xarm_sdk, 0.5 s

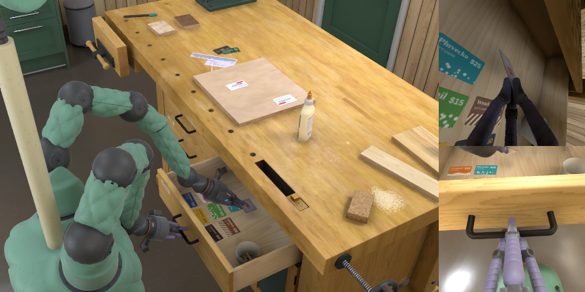R 398 90 656, 81 -1 -59, 29 -87 41, 18. L 647 103 665, 72 -34 -60, 55 -25 80, 4. Camera -95 -1066 2038, 38 69 -62, 88 -48 1
right.set_servo_cartesian([397.7, 89.6, 655.7, 145.1, -44.3, 44.2])
right.set_gripper_position(148)
left.set_servo_cartesian([647.4, 103.5, 665.4, 126.9, 0.3, 64.8])
left.set_gripper_position(32)

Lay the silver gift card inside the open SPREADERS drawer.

right.set_servo_cartesian([392.9, 90.8, 655.2, 145.5, -44.3, 44.2])
right.set_gripper_position(0)
left.set_servo_cartesian([690.6, 97.7, 646.0, 128.0, 0.3, 64.8])
left.set_gripper_position(149)
